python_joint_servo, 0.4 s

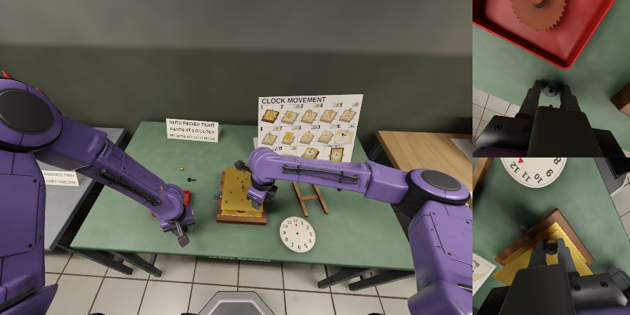R joints 78 35 87 108 -71 -101 -134, 434 -75 94, 0 0 -100, -86 51 0, 23. L joints 124 12 17 123 -76 -24 104, 370 183 15, 0 0 -100, 29 -96 0, 38. Torso joints 805. Base. Head 0 50. Camera 127 0 697, 64 0 -77, 0 -100 0
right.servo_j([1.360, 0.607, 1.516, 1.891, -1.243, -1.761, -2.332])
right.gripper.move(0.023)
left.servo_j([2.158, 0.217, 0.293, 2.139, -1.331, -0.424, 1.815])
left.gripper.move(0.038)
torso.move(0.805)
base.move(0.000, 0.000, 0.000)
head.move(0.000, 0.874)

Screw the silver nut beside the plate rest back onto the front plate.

right.servo_j([1.424, 0.604, 1.451, 1.893, -1.231, -1.700, -1.698])
right.gripper.move(0.000)
left.servo_j([2.160, 0.220, 0.294, 2.140, -1.328, -0.427, 1.812])
torso.move(0.804)
